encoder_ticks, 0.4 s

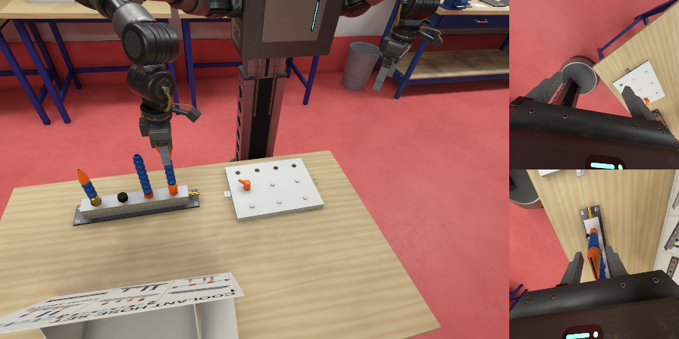R joints 118 56 -130 97 -72 13 41, 499 -474 208, 0 0 -100, 100 -4 0, 42. L joints 138 26 -125 125 -57 29 -139, 430 197 337, 0 0 -100, 60 -80 0, 110. Torso joints 774. Base. Camera 1070 -437 729, -65 25 -72, 28 96 8
3395,2681,571,3155,1225,2199,2510,42,3618,2340,629,3468,1401,2376,469,110,774,0,0,2048

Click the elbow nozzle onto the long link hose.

3427,2679,579,3156,1191,2220,2506,42,3619,2340,630,3469,1401,2375,469,110,774,0,0,2048
